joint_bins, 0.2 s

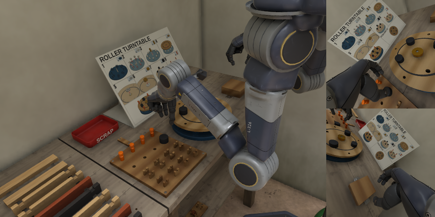R joints 35 17 -3 111 35 -106 -47, 419 -291 934, 0 0 -100, 84 54 0, 42, tips 15 18 124, 24 75 125, 6 75 125, -10 40 66, -22 39 60. L joints 57 9 -57 116 20 -85 -16, 434 170 898, 0 0 -100, -92 38 -1, 42, tips 16 -18 124, 24 -75 125, 6 -76 125, -10 -40 65, -22 -40 58. Torso joints 614. Base. Camera -106 714 1413, 61 -59 -53, -74 -67 -9

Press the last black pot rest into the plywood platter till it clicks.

128 128 128 128 128 128 128 112 128 128 128 128 128 128 128 128 128 128 128 128 128 128 128 143 112 136 119 130 137 96 112 128 128 128 128 128 128 128 128 128 128 127 128 128 128 128 128 128 128 128
